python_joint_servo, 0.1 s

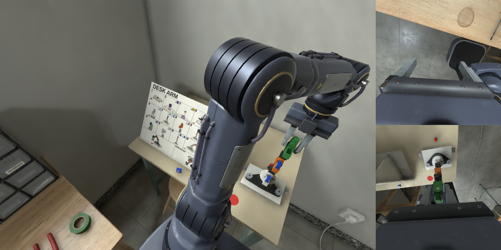R joints 91 -7 -26 93 2 86 -24, -78 -500 285, 2 20 -98, -100 6 -1, 31. L joints -28 -34 -50 112 -45 85 -7, 190 470 234, 0 0 -100, 17 -99 0, 110. Torso joints 422. Base. Camera 14 -66 714, 38 -56 -74, -83 -56 0
right.servo_j([1.584, -0.118, -0.461, 1.619, 0.030, 1.507, -0.415])
right.gripper.move(0.031)
left.servo_j([-0.496, -0.602, -0.881, 1.961, -0.784, 1.489, -0.121])
left.gripper.move(0.110)
torso.move(0.422)
base.move(0.000, 0.000, 0.000)

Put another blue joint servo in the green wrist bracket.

right.servo_j([1.582, -0.119, -0.461, 1.590, 0.029, 1.538, -0.412])
right.gripper.move(0.038)
